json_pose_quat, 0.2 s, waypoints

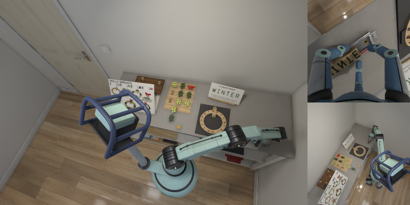R 325 -507 888, 11 34 -93, 84 46 27, 51, tips 0 -35 146, 28 16 147, -28 16 146. Base. Camera -186 -123 2266, 41 28 -87, 28 -95 -17
{"arm": {"position": [0.325, -0.507, 0.888], "rotation": [0.038, -0.486, -0.855, -0.176], "gripper": 0.051, "thumb": [0.000, -0.035, 0.146], "index": [0.028, 0.016, 0.147], "middle": [-0.028, 0.016, 0.146]}, "base": [0.000, 0.000, 0.000]}

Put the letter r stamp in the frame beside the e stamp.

{"arm": {"position": [0.327, -0.503, 0.898], "rotation": [0.038, -0.483, -0.857, -0.176], "gripper": 0.049, "thumb": [0.000, -0.032, 0.146]}}
